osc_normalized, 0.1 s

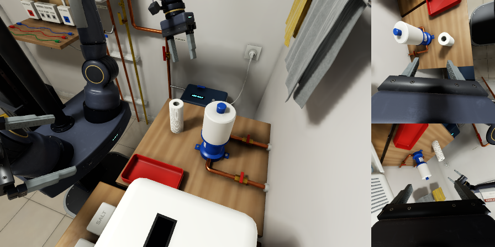R 332 -165 312, 33 84 -43, -82 48 32, 110. L 387 281 287, 39 -31 -87, -88 17 -45, 72. Camera 641 -250 615, -27 60 -75, 90 43 2

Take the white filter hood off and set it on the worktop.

[0.000, 0.000, 0.000, 0.000, 0.000, 0.000, -1.00, 0.114, -0.062, -0.003, 0.143, -0.030, -0.204, -0.18]
